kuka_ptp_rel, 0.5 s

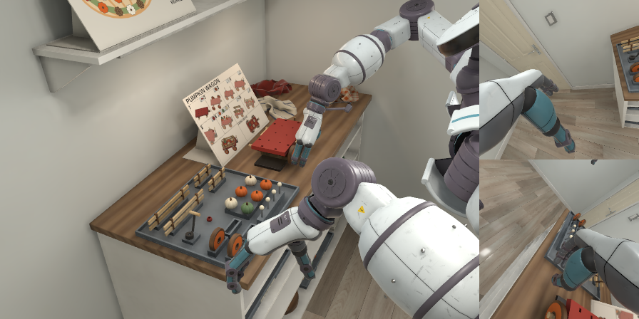R joints 135 56 -123 124 95 -35 -35, 590 -128 103, 26 -7 -96, -2 100 -7, 25, tips 21 35 154, 33 80 155, 9 81 154. L joints 127 118 -83 144 69 -86 58, 379 538 268, 1 0 -100, -83 -56 -1, 119, tips 21 14 152, 30 -130 154, 6 -130 154. Torso joints 460. Base. Camera 120 1052 897, 44 -72 -53, -87 -49 -6

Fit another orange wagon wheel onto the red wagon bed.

R: PTP_REL {A1 -5.17, A2 -9.16, A3 7.61, A4 4.34, A5 -28.27, A6 -7.16, A7 51.19}
R: GRIP(24.5)
L: PTP_REL {A1 -0.65, A2 0.09, A3 0.56, A4 -0.03, A5 0.16, A6 0.33, A7 0.04}
